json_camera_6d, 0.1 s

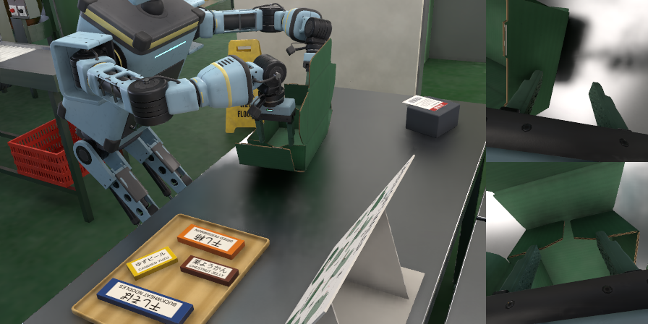R 93 -62 1391, 13 82 56, -92 -12 38, 75. L 228 -234 1674, -10 99 7, 37 -3 93, 63. Base. Camera 710, -8 -87 -48
{"right": {"position": [0.093, -0.062, 1.391], "rotation": [-0.374, 0.564, -0.736, -0.918, -0.115, 0.379], "gripper": 0.075}, "left": {"position": [0.228, -0.234, 1.674], "rotation": [-0.922, -0.118, 0.368, 0.374, -0.032, 0.927], "gripper": 0.063}, "base": [0.000, 0.000, 0.000]}

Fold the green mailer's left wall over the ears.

{"right": {"position": [0.092, -0.055, 1.395], "rotation": [-0.376, 0.561, -0.738, -0.919, -0.122, 0.375], "gripper": 0.075}, "left": {"position": [0.219, -0.212, 1.657], "rotation": [-0.922, -0.114, 0.370, 0.361, 0.090, 0.928], "gripper": 0.068}, "base": [0.000, 0.000, 0.000]}
